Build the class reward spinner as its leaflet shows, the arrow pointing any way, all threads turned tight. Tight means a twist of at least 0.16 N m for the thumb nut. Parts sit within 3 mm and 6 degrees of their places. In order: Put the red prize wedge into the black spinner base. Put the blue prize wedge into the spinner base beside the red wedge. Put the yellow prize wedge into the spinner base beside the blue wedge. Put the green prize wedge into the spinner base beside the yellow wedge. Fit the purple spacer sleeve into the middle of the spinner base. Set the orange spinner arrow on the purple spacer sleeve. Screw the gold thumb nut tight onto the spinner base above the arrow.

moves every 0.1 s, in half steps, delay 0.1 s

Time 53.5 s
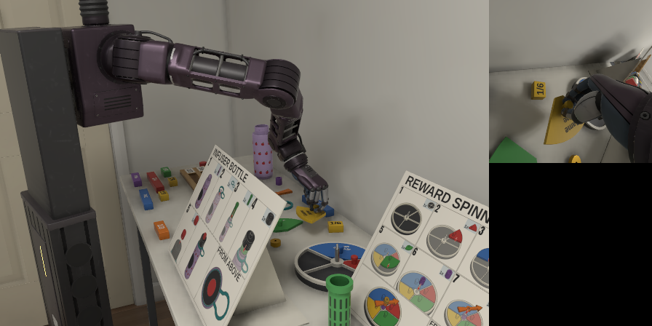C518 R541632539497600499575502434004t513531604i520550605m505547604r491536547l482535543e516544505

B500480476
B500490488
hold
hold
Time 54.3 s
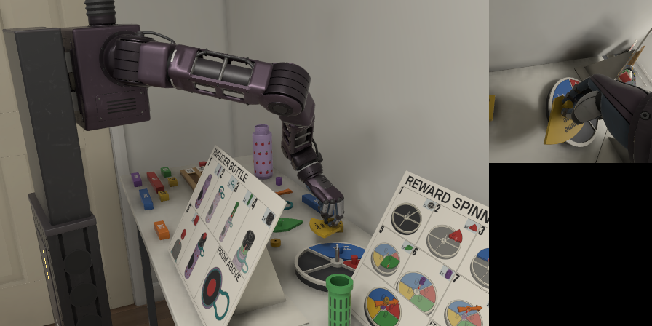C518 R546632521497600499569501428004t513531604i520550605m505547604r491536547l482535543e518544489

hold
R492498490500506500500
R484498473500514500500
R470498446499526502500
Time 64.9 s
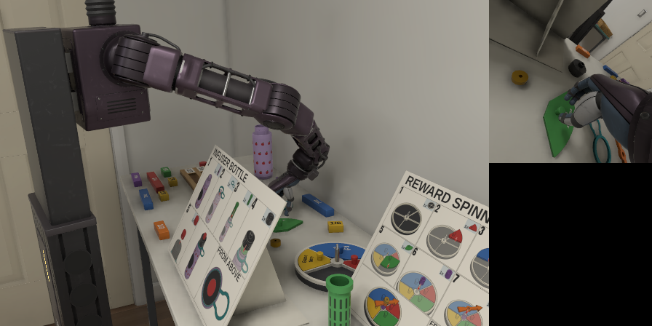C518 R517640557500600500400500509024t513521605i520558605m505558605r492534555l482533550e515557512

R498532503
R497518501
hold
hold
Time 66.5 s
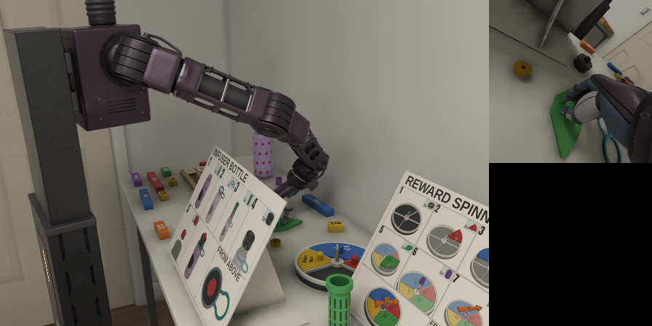C518 R517646557500600500400500509005t513531603i520549605m504548605r492534552l482533547e513562515

R497464501e514470485
R497472501i499495498r500500498l500500498
R497486501t500508497r500500498
Ri499494498r500501498l500500498
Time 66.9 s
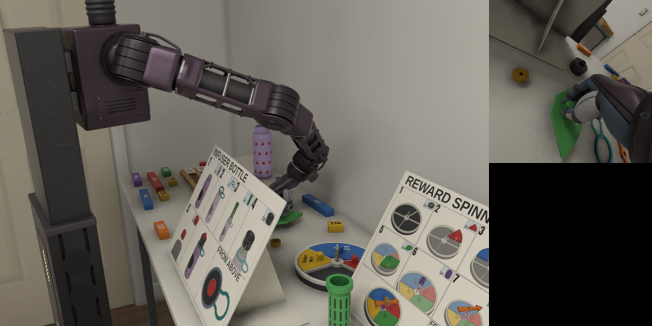C518 R517641557501600500400501509004t513532604i520549605m504548605r492534550l482533545e515557513

Rt500509497l500501499
hold
R497492501
R497478501500504500500r500501499l500501499
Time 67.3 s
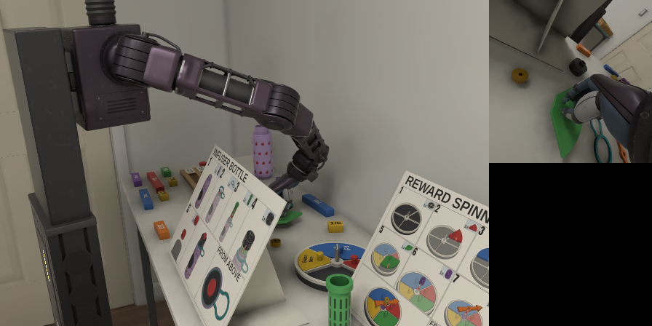C518 R517641557500600500400500509004t513532604i520549605m504548605r492534548l482534544e515557513

R495454504500514500500
R490426508500526500500
R484404514500540500500e519438439
R482392517500552500500e517428432
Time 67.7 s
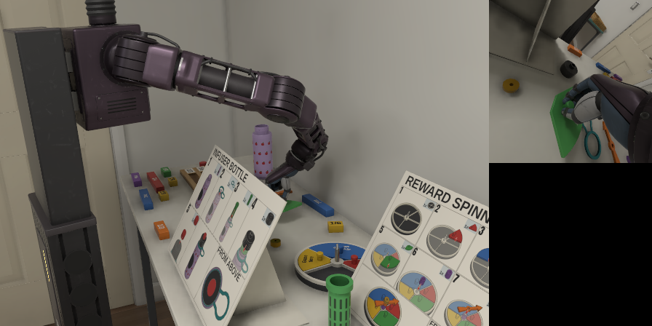C518 R516630558501600500402501520004t513532604i520549605m504548605r492535547l482535543e517552507

R478388519502560501500e513424435
R478388519502560501500
R478388519501560503500
R478390519499560502500
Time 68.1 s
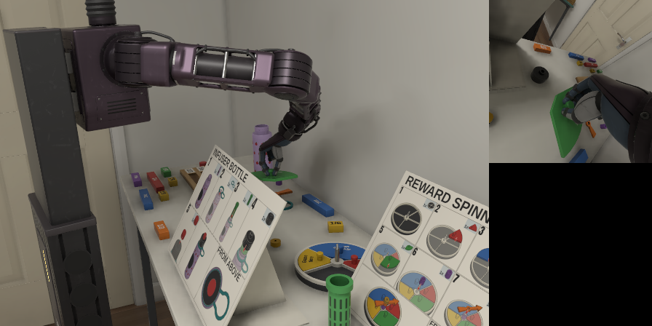C518 R513609562501600500417501556004t513532604i520549605m504548605r492535547l482535543e520537495

R478390519499562502500
R478390519500562500500e489420465
R478390519502562501500e485412474
R478396519502560501500
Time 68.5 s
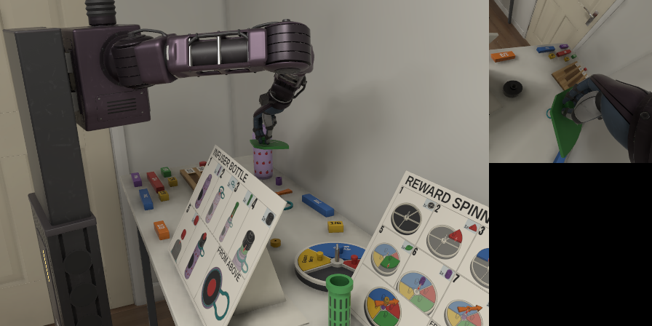C518 R509587565501600500447501585004t513532604i520549605m504548605r492535547l482535543e519523486

R478414519499560502500
R478442519499562502500e486440500
R478470519499562502500e492460509
R480488521501562503500e498480518
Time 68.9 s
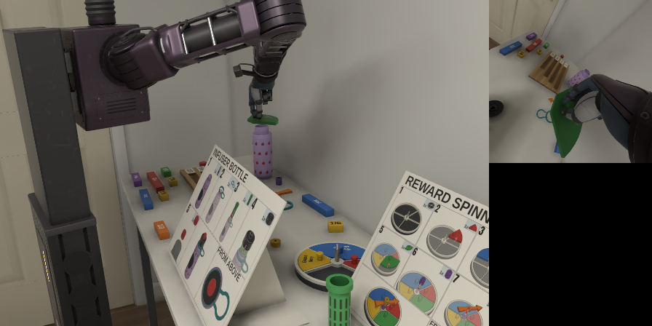C518 R505572569501600499485501599004t513532604i520549605m504548605r492535547l482535543e516507484

R480496521502560501500e505492527
R481498523502558501500
R483498520500550500500
R489498514500538500500
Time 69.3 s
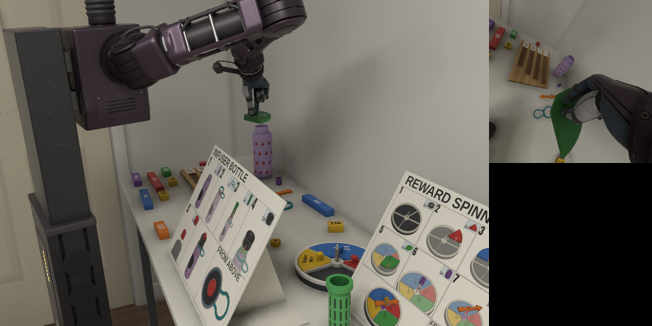C518 R502571572500600500524500597004t513532604i520549605m504548605r492535547l482535543e516505488

R493500507500522500500
hold
Rt499508497i498494498m501496498r499501499
R497498501
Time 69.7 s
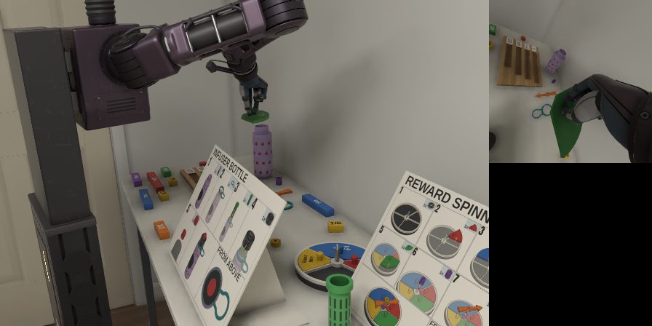C518 R501571574500600500537501593004t513532604i520549605m504548605r492535547l482535543e517506493

hold
hold
B497494504
B492484510
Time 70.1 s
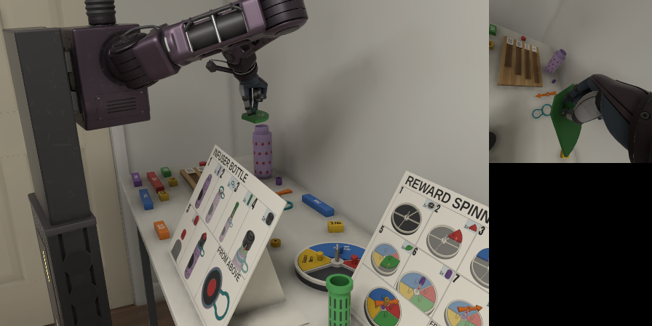C518 R501571574500600499537501593005t512531604i520548605m506549605r491536547l482535543e517506493

B486472518
B480462524
R498498492t501509497 B476452529
B473445533
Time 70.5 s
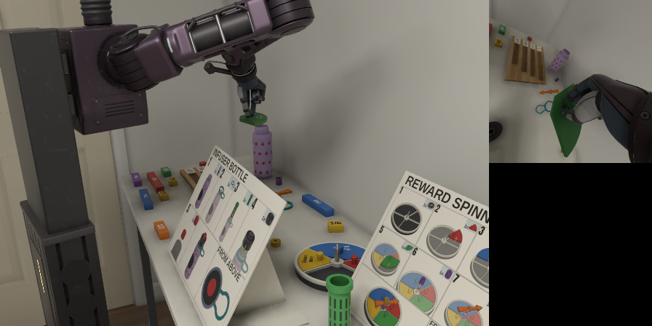C518 R499571565500600499532501595005t512531604i520548605m506549605r491536547l482535543e519506486

B472441536
B471439538
B471440537
B472443535
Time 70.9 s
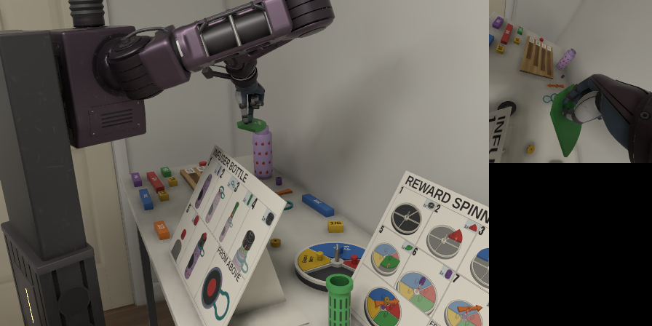C518 R498571547500600499522501598005t512531604i520548605m506549605r491536547l482535543e526506472

B475450531
B479457527
B484467521
Rt502509497 B489479513
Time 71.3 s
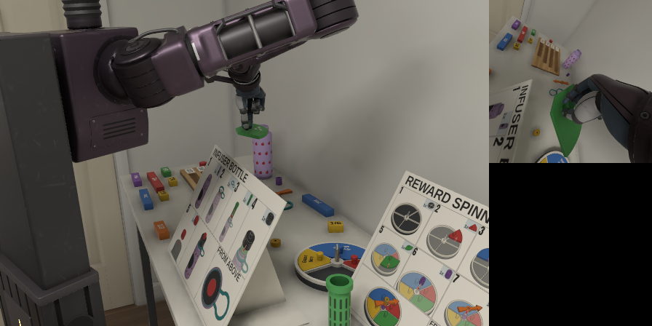C518 R498571532500600500514500599005t512531604i520548605m506549605r491536547l482535543e533506459

B495490506
hold
hold
hold
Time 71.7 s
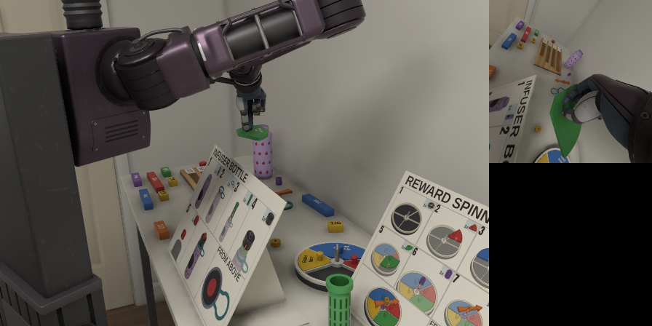C518 R498571530500600499512501599005t512531604i520548605m506549605r491536547l482535543e535505456

hold
hold
hold
hold
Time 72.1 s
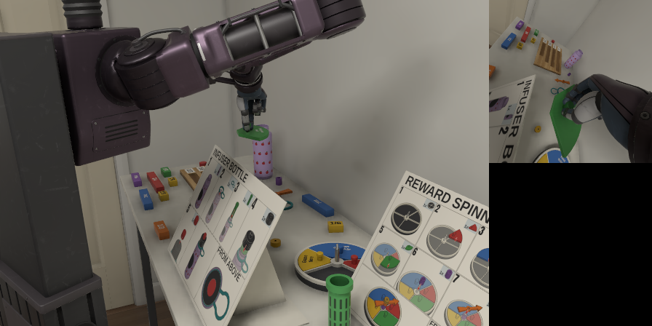C518 R499571530500600499512501599005t513531604i520548605m506549605r491536547l482535543e535506456

hold
R519500509500506500500
R546500517501516499500
R587500529500532497500
